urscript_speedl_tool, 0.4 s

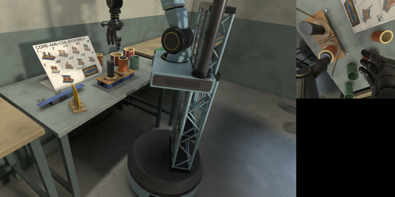R -214 369 1329, 0 100 2, -48 -1 88, 89, tips 0 -57 176, 30 54 178, 0 56 178, -30 55 178. Base. Camera 1394, 4 53 85, 100 -8 0

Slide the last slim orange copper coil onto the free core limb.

speedl(in_tool([0.076, 0.235, 0.041, 0.02, 0.00, 0.09]), a=5)
rq_move(105)
set_thumb([0.000, 0.000, 0.000])
set_index([0.000, 0.000, 0.000])
set_middle([0.000, 0.000, 0.000])
set_ring([0.000, 0.000, 0.000])
set_base([0.000, 0.000, 0.000])
